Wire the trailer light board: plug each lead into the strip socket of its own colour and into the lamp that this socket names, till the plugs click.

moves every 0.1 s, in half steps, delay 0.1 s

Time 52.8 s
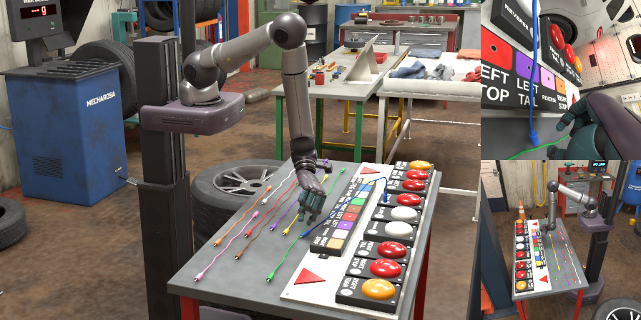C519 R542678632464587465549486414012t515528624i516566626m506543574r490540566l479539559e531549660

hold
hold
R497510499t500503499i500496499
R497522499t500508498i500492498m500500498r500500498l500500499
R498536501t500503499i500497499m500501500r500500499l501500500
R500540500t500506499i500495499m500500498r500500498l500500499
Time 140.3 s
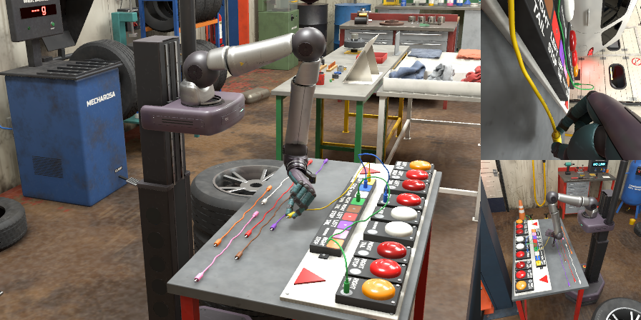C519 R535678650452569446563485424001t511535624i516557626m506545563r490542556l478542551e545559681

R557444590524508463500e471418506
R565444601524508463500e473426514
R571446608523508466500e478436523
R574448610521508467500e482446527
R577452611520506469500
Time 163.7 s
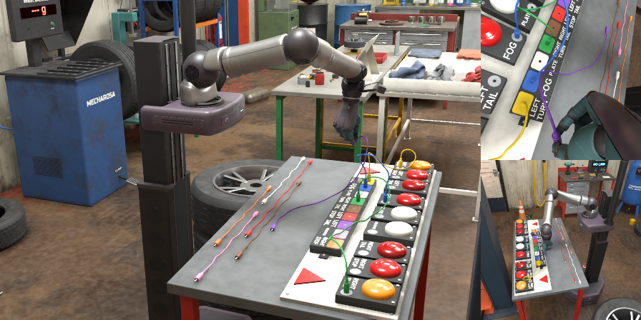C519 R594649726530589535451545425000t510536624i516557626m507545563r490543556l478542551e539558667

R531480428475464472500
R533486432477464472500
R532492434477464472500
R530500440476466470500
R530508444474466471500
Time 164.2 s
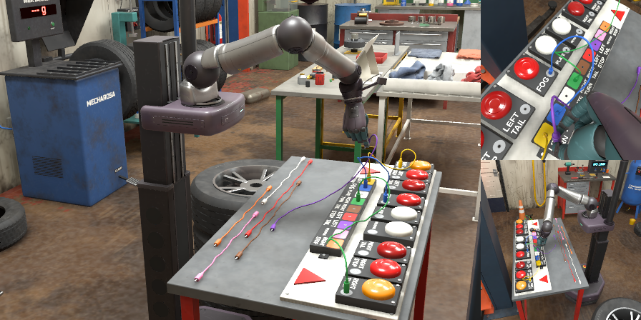C519 R601647712539588528480538410000t510536624i516557626m507545563r490543556l478542551e534551664

R528518450474466471500
R528526454474466471500t504513496e497506490
R526538460477466472500t504514495i502487495
R525550465477466472500t504517494i503485494
R522564473477464472500t504519493i503482493
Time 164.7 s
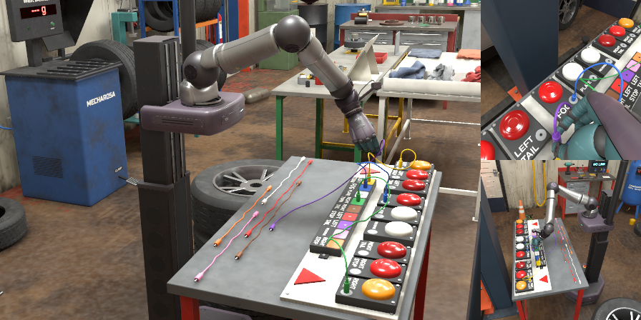C519 R608653703550583524509523403000t510536624i516557625m507545563r490543556l478542551e534552662

R519576479477464472500t505522492i504480492
R515582486478470475500t507523491i504477490
R512582492484478481500t508525490i501475488
R507568496491486487500i496478489
R504550500t511515495i500482492
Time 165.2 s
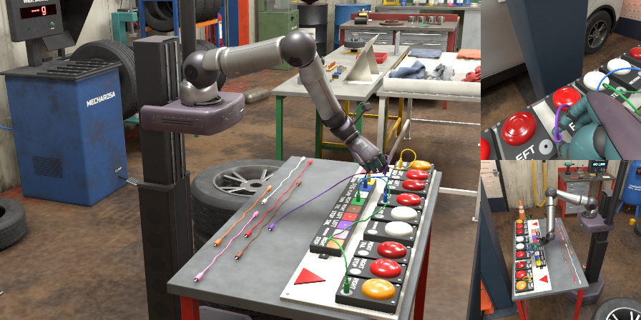C519 R612668700558578524530507405000t505539622i518555625m507545563r490543556l478542551e538564664

R500530500t511510498i500488496
hold
hold
Ri502486495
hold
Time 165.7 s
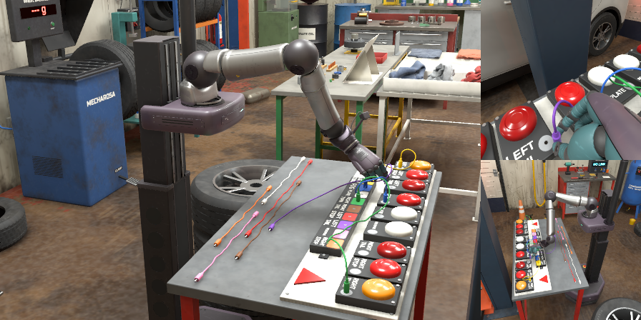C519 R612672700559577524531506405000t511536624i516557626m507545563r490543556l478542551e539567664

hold
hold
hold
R504500500498500501500
R513502503e505510504
R522506507
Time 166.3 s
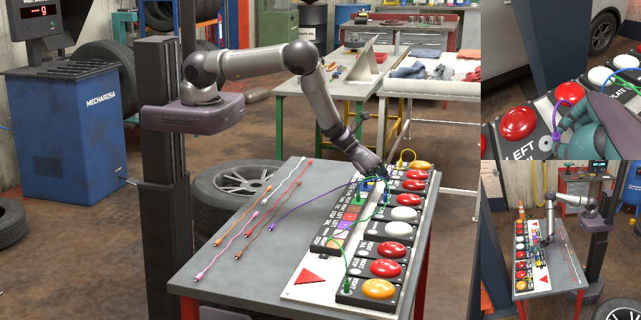C519 R613672700558578523531505405000t511536624i516557626m507545563r490543556l478542551e540568664

R525506510498500501500
R524508508
R519508506
R510508502
R504506500
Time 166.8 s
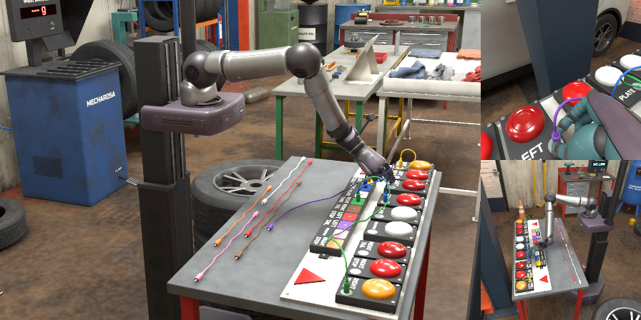C519 R618674702558578523531505405000t511536624i516557626m507545563r490543556l478542551e542570667

hold
hold
hold
hold
hold
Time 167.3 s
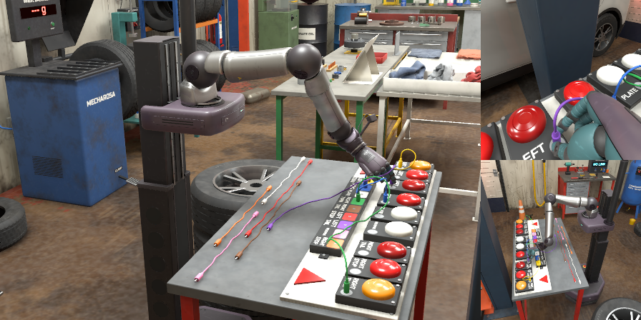C519 R618675702558578523531505405000t511536624i516557626m507545563r490543556l478542551e542571667

R497498499498500501500
R497500499
R498506501
R497514499498500501500
R497516499493500499500
R496516500490500498500
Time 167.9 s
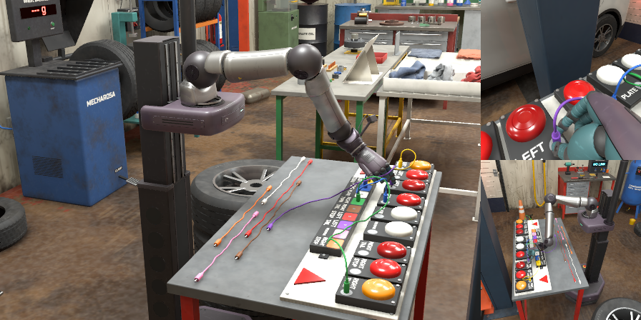C519 R618676702558579522531504405000t512536624i516557626m507545563r490543556l478542551e543572668

R496512502492500497500t504517495i502483494
R496510502495500498500t504519493i503481492
Rt504522492i504478491
Rt504524490i504476489
Rt504527489i505474488
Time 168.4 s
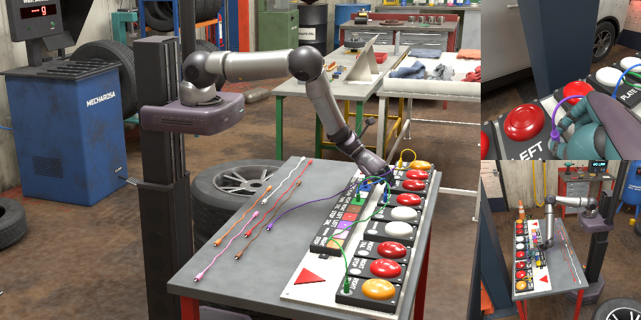C519 R618677701559579518531499405000t514536625i516557626m507545563r490543556l478542551e544573670

Rt504528488i505473487
R498506501t504525490i505476489m500500501r500500501
R498504501t503512496i502489495m500499505r500500503l501499503
R498500501503500501500t502497499i500503499m499499510r500498507l501497505
R496498500t501492500i499509500m499500507r500498508l500498504
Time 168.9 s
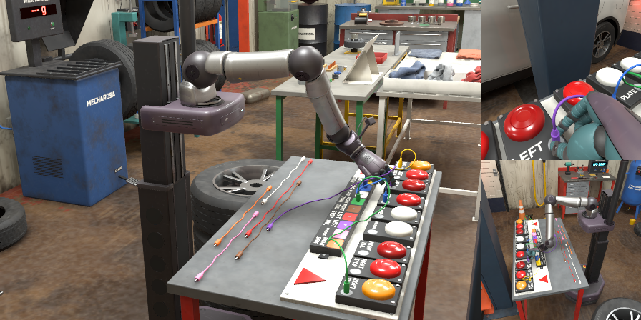C519 R618677702559579518531499405000t514535624i516558626m507544566r490543558l479541553e544573670

R496488500t501491500i499509500m500500503
R496470500502500499500i499507500m500500502r500499503l500500502
R497464499t500498500i499502500m500500502r500500502
Rm500500502r500500501
R497486499t500501500i500499500m500500502r500500501l500500502
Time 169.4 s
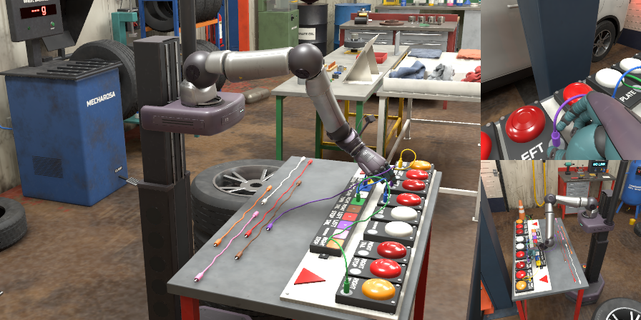C519 R618673702559579519531500405014t515527624i515567626m506544573r490540566l478539557e543570669

hold
hold
Rl501500501
Rt500504500i500495500
R499498498
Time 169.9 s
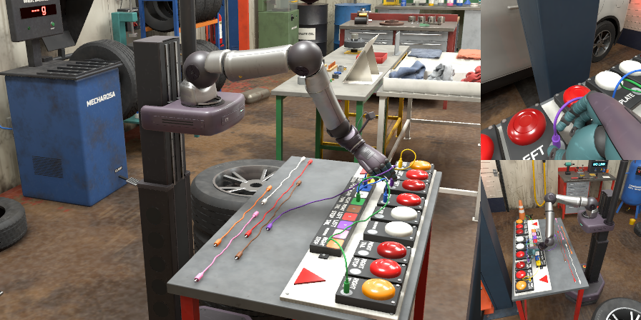C519 R618672702559579519531500405012t515528624i515566625m506544574r490540566l479539559e542569669

R501498497t500504500i500495500
Rt500504500i501494500
Rt500504500i501494500
Rt500504500i501494500
Rt500504500i501494500
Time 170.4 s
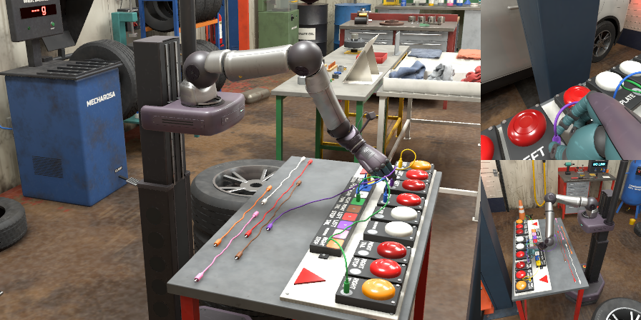C519 R618672701559579519531500405001t515534624i516557626m506544574r490540566l479539559e542569669

R497498499t500504500i500499500
Rt500504499i501495498m500500499r500500499
R496500500t500508497i501490496m500500497r500500497l500500498
R494502501t501511496i502491496
R494506501497500499500t500511497m500500497r500500497l501500497
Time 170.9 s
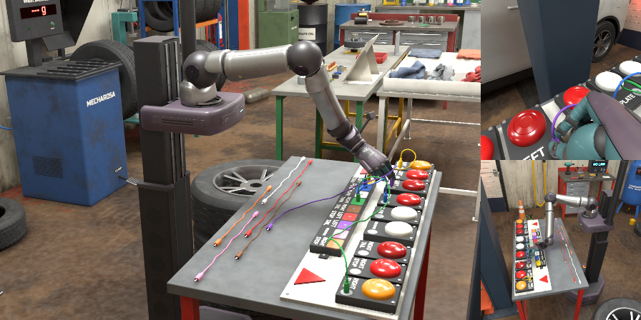C519 R618672701559579519531500405000t515534625i517551625m506544572r490540564l479539558e542569669

R495510503t500512498i501492498m500500497r500500497
R495512503495500498500t501514497i501491497m500500497r500500497l501500498
R495516503495500498500t501516496i501489496m500500497r500500497l500500498
R496520502t501517495i502487495m500500497r500500497l500500498
R496524500496500500500t500518494i502486494m500500497l500500498
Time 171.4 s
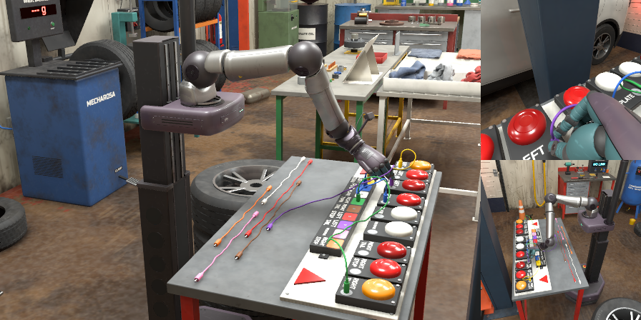C519 R618673702560578517531497405000t516534626i517551626m506544568r490540560l479539555e543570670

R496526500496500500500t500520494i502485494m500500497r500501497l500501498
R496528500494500501500t500521493i501484493m500500497l500501498
R495526498m500501498
Rm500501498r499501499l500501499
hold
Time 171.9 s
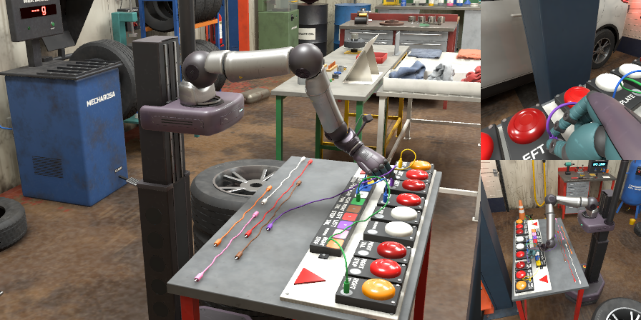C519 R618674702561578515531494405000t521536625i524553626m506544564r491541557l479540552e544572672

hold
Ri495483493r500501499l500501499
hold
R497522495
hold
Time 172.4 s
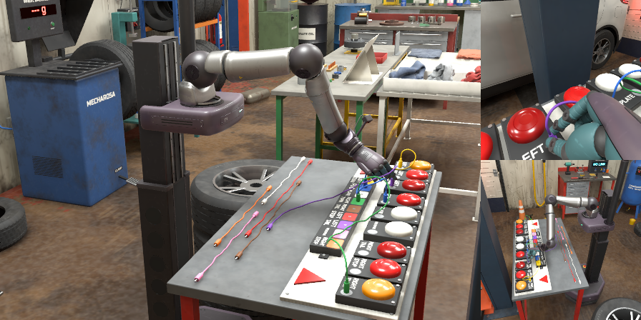C519 R618674702561578515531494405000t522537625i525553627m506545563r490542556l478542551e544572672

R496522493
R495522491
R495522489
hold
R495522491
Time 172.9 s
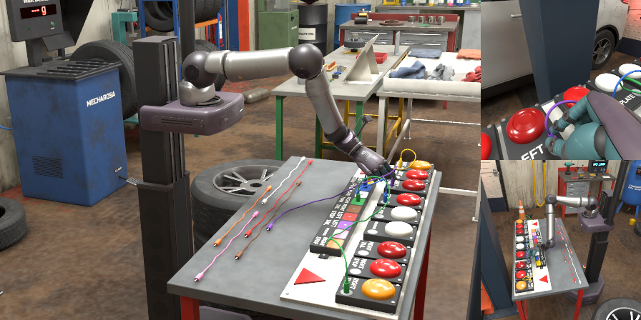C519 R618674702561578515531494405000t523536625i525553627m506545563r490542556l478542551e544572671

hold
hold
hold
hold
R495522496
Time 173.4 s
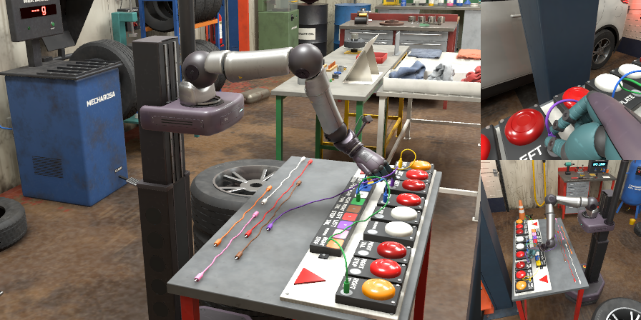C519 R618674701561578515531494405000t523537625i525554627m506545563r490542556l478542551e544572671

hold
R493524495
hold
hold
hold
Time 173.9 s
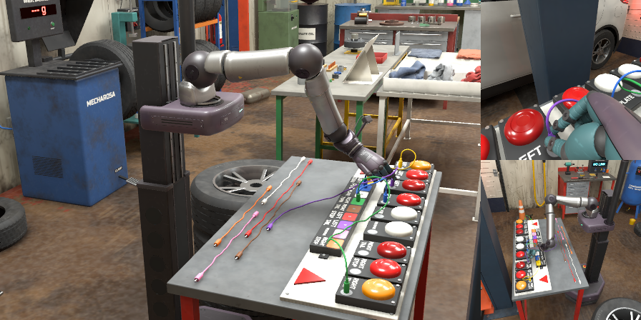C519 R617675701561578515531494405000t523537625i525554627m506545563r490542556l478542551e544572671

Rt494516494i495483493r500501500
Rt494517494i495482493
Rt494516495i495483493
Rt493513496i494486495m500500501r500500501l500500501
hold
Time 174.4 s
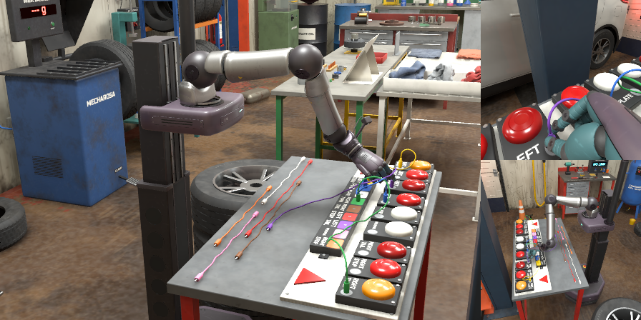C519 R617675701561578515531494405000t523537625i523554627m506545563r490543556l478542551e544572671

Rt494510497i497488496m500499503r500499502l501499502
hold
R496516497t496509498i500490497m500499503r500499502l501499502
R498504501505500504500t495503498i500500499m500500505r500499504l501499504
R499498503508500507500t495496499i499511500m500500506l500499503
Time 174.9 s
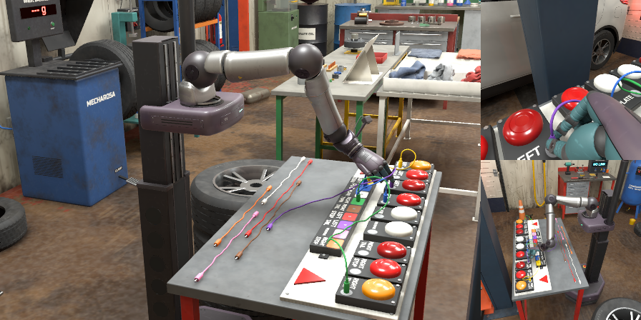C519 R617674701561578515531494405000t520535625i517553626m506544566r490542559l479541553e544571671

R500498500510500506500t494493499i498512499m500500506e491498482
R497498499509502504500t495492500i499511499m500499504r500500502l500500502
R496496497i499506500m500500502
R487488497t500498500i500502500m500500501r500500502
R476478492r500500502l500500502
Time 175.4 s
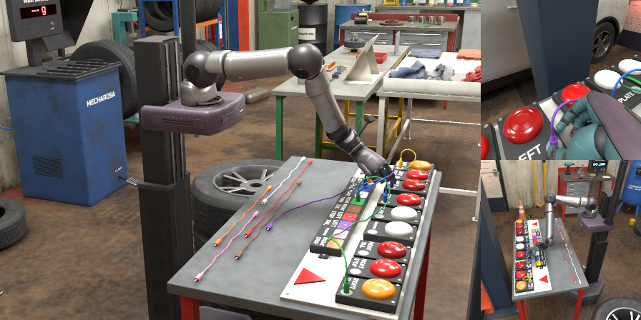C519 R617674701559579519531500405013t515528624i515567625m506543574r490541563l479540557e542571668

R459462485i500499500
R443444480r500500502
R426432477r500499501l500499501
R410430474
R399436473
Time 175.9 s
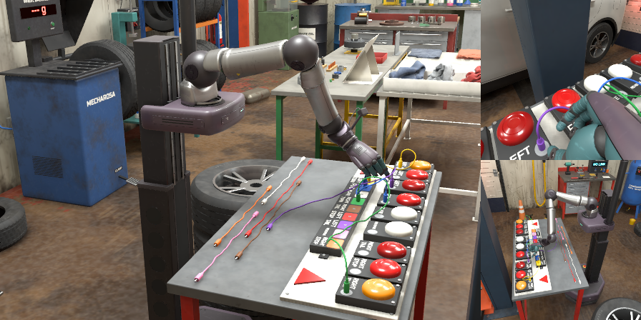C519 R608665698559579519531500405013t515527624i515566626m506543574r490541566l478539560e537560662

R392446474
R388452474e444446461
R384458474
R385462473
R387466477
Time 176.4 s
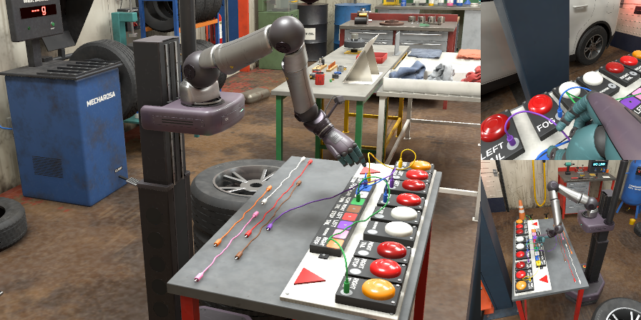C519 R586655693559579519531500405013t515527624i515566626m506543574r490540566l478539560e526548655

R399470478
R412474482
R437480487
R462490492
hold
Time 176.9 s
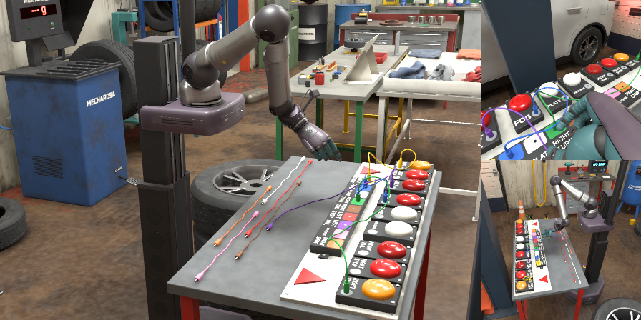C519 R568649689559579519531500405013t515527624i515566626m506543574r490540566l478539560e518542652

hold
hold
R488498495496496505500
R478498489488494513500
R468498481479488520500e489470514
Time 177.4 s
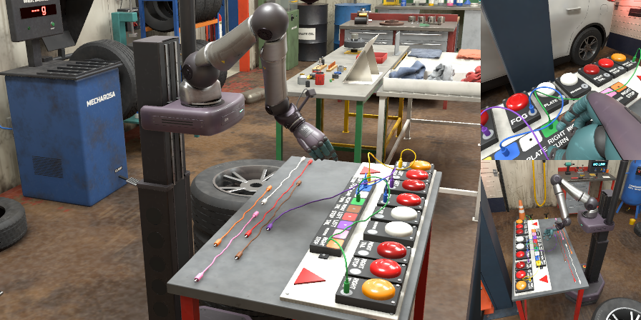C519 R566649688557580518532499405013t515527624i515566626m506543574r490540566l478539560e517541652

R461502477472486525500
R456506471468484530500
R451510466466482531500
R449514461464482532500
R444518457464482532500
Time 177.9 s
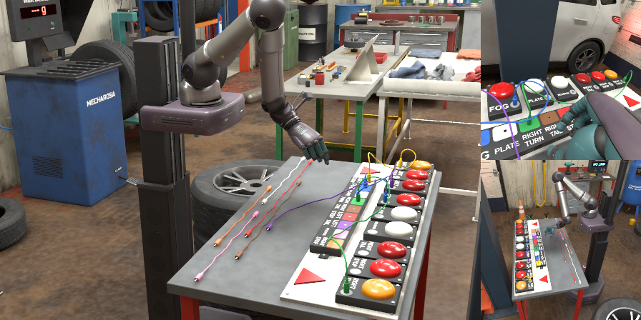C519 R557651682539592505544486411013t515527624i515566626m506543574r490540566l478539560e516534657

R441522454465484533500
R440524452465484533500
R439528450465484533500
R438530449464482532500
R437534447466482531500e529532499
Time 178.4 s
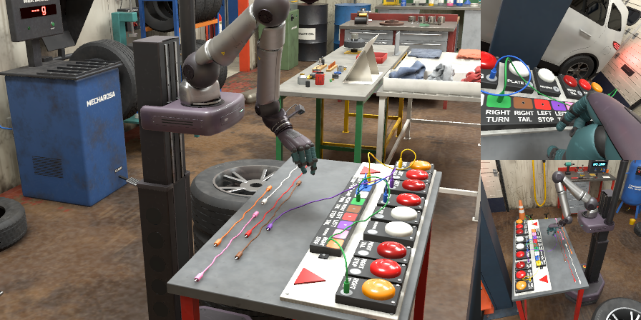C519 R545656671518597485558478422013t515527624i515566626m506543574r490540566l478539560e520534661

R437536447466482531500e532540497
R438538449464482532500e537548497
R440540448464482532500
R443540450464482532500
R445542454464484532500
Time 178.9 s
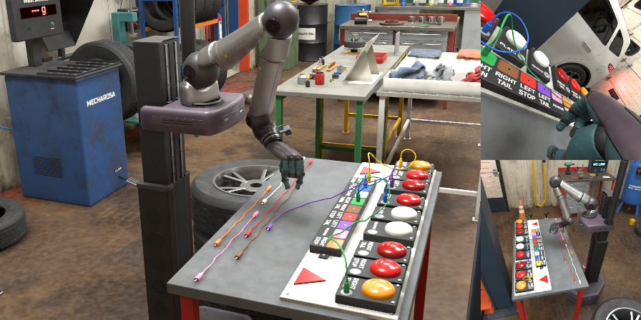C519 R532664660500593463572475436013t515527624i515566626m506543574r490540566l478539560e527544660

R449542457464484532500
R452542459464484532500
R457542464465482533500
R462544470465482533500
R469542475464482532500
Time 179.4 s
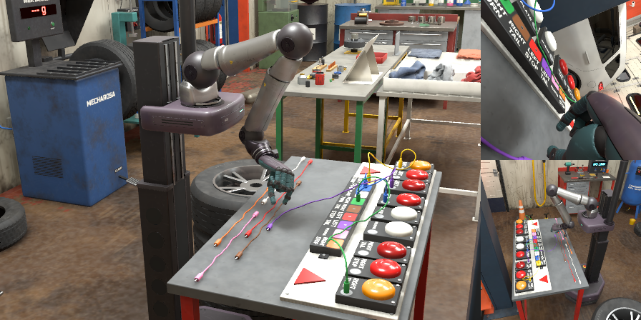C519 R523672651486580441585479451013t515527624i515566626m506543574r490540566l478539560e537559664

R475542481466484531500
R482536487471486526500
R487532493479490520500
R492520497488494511500e512538510
hold
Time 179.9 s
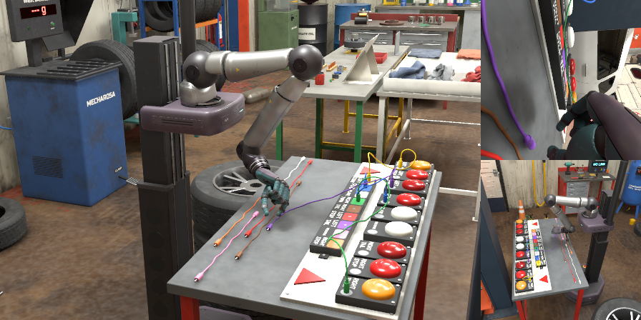C519 R519679648480565426592486462013t515527624i515566626m506543574r490540566l478539560e544574670

hold
R497502499
hold
hold
R493510499500496500500t500503499i500497499
R488522499500494500500t501508498i501492498m500500498r500500499l501500498
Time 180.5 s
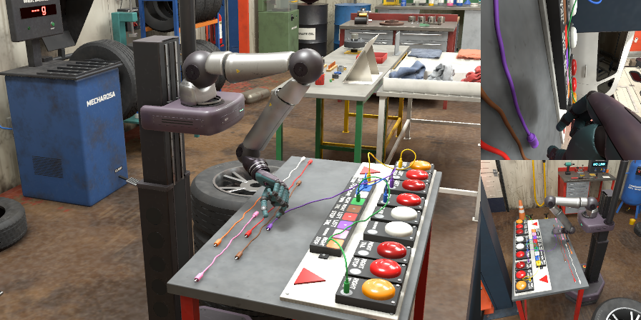C519 R519679647480564426592486463012t515527624i515566626m506543574r490540566l478539560e544575670

R484534499500492500500t500503499i500497499m499500500r499500500l501500500
R484540499500492500500t500506499i500495499m500500499r500500499l500501499
R488538499t500509498i501492498m500500497r500500497l500500497
R494532501t501510497i502490497l501500497
R496524500t500493502i499506502m500500502r500500502l500500502
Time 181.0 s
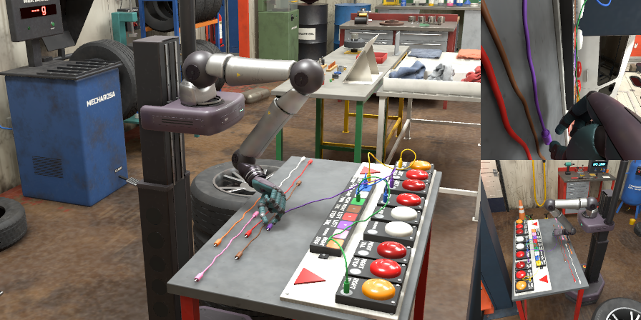C519 R517686647483564425593486467000t515538622i516556623m506543571r490540563l479539557e545585670

R496518502t500489503i498510503m500500502r500500502l500500502
Rt501488503i498510502m500500502r500500502
R497506499t501493502i499504501m500500501r500500501l500500501
Rt504493502i500501500
Rt505493502i500499500m500500501
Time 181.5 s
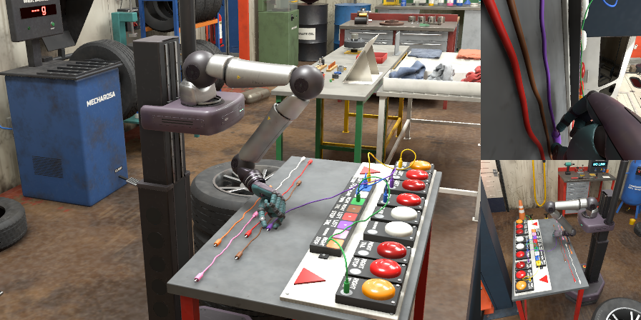C519 R517689648483564425594486467008t511532624i515565626m506543574r490540566l478539560e545587670

Rt506493502
Rt507493502
R495506498t505502501i501494500
R495510498t504503501
R495512498t504504501i501494500
Rt505504501i501494500
Rt505505500i501493499
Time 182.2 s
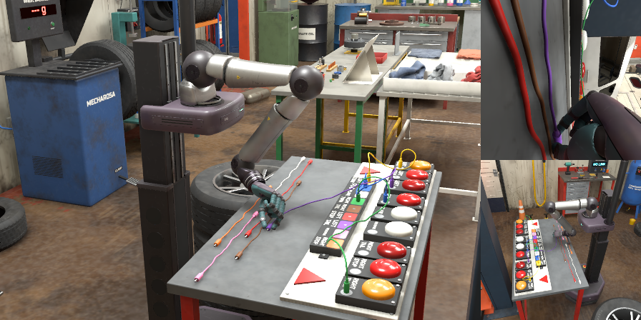C519 R517689648483563424594486468002t510535624i515561626m506543574r490540566l478539560e545587671

R498510496i501497499
Rt506510497i502487496m500500499r500500499l501500499
Rt507520493i504478492m500500497r500500497l501500497
R496506497t508526489i506471487
R496498497t507525489m500500497r500500497l501500497
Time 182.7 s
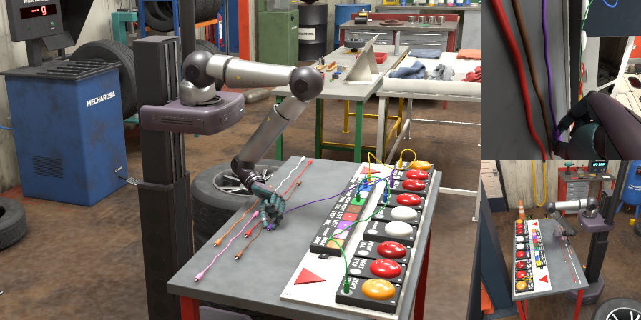C519 R517689648484563424593485468000t511538624i515559626m506544572r490540563l479539557e545588671

R496486497m500500497r500500497l501500497
R496472497m500500497r500500497
R497462499t506522491i504475489m500500497r500500497l500500498
R496462502t505514495i503483494m500500497r500500497l500500498
R496470502t505512496i502486495m500500497l500501498
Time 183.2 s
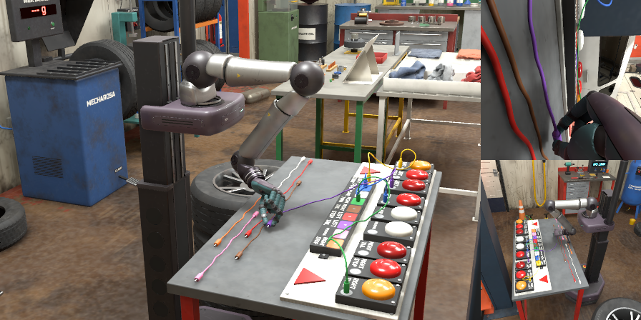C519 R517684647483564425593486467000t511538624i518558626m507544567r491540559l479539554e545582671

Rm500500497r499501498
Rt506513496m500500497l500501499
Rm500501498l500501499
hold
Rm500501499r500502499l500501499
